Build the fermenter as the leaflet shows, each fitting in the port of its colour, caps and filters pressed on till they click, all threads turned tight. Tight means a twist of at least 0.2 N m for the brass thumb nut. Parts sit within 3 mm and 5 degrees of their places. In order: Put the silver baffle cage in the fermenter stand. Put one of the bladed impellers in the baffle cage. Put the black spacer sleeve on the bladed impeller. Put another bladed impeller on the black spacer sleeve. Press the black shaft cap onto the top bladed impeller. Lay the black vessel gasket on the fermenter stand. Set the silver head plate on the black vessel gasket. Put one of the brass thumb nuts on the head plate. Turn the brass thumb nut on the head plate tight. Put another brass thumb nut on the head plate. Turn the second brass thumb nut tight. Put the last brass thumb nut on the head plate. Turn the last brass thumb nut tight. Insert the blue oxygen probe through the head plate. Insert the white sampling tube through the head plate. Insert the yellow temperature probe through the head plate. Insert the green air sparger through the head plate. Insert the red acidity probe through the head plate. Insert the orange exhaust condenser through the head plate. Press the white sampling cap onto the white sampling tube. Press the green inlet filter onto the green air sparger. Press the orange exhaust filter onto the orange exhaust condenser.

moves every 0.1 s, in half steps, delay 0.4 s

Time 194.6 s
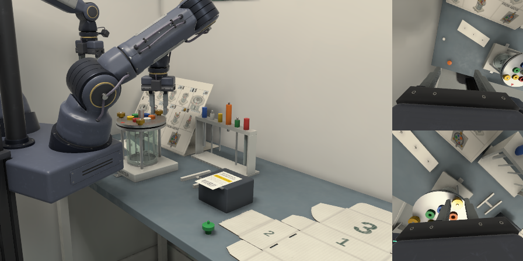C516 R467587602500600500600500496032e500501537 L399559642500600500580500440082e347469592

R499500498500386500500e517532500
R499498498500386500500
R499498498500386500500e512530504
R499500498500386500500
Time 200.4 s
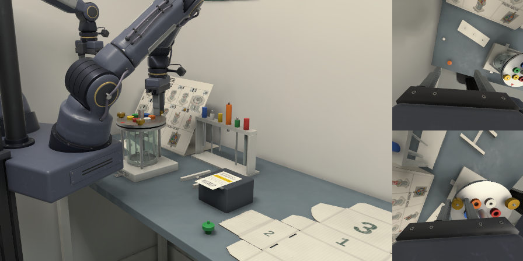C516 R467587602500600500481500402032e491491538 L399559642500600500580500440082e347468592

R499498498500384500500
R499498498500388500500e522530499
R499498498500388500500
R499500498500386500500e520530501
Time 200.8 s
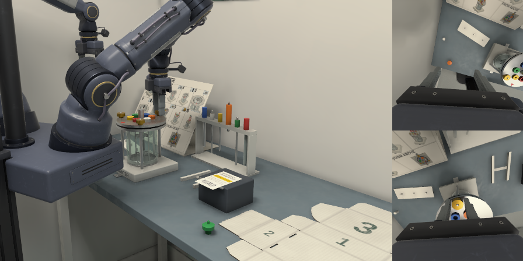C516 R467587602500600500558500419032e496496537 L399559642500600500580500440082e347468592

R499500498500386500500
R499500498500388500500e519530499
R499498498500388500500
R499498498500386500500e516530498
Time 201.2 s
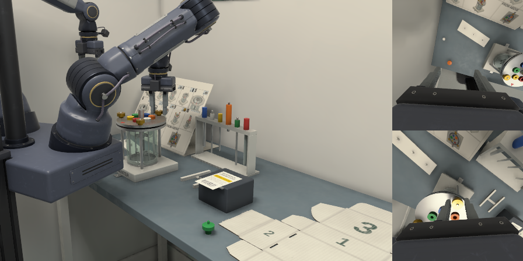C516 R467587602500600500599500487032e500502537 L399559642500600500580500440082e347468592

R499498498500386500500
R499500498500384500500e514532502
R499498498500386500500
R499500498501388502500e511528502
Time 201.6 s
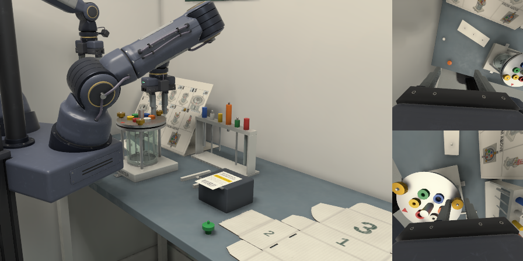C516 R467587602500600500576500565032e504507536 L399559642500600500580500440082e347468592

R499498498501386502500
R499500498500386500500e511530502
R499498498502388499500
R497498500502386499500e508528504
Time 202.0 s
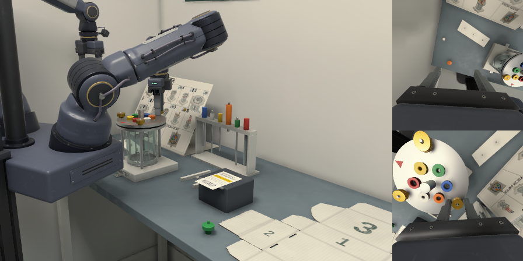C516 R467587602500600500505500600032e507513536 L399559642500600500580500440082e347468592

R499498498500386500500
R499500498500384500468e507526503
R499500498500386500500
R499500498500394500500e505524504
